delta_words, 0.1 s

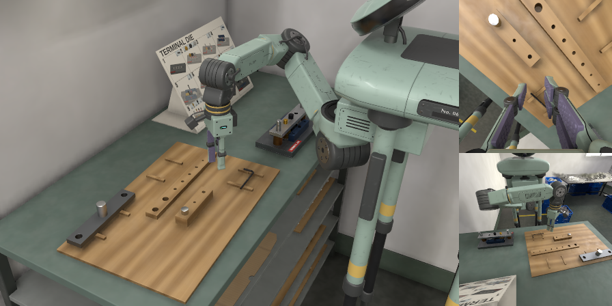R -24 734 1109, 1 100 0, -34 0 94, 31. Base. Camera 1707, 0 54 84, 100 -1 0

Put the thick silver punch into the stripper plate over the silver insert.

R left 33 down 5 near 45 cw 1 tipleft 1 B500500500
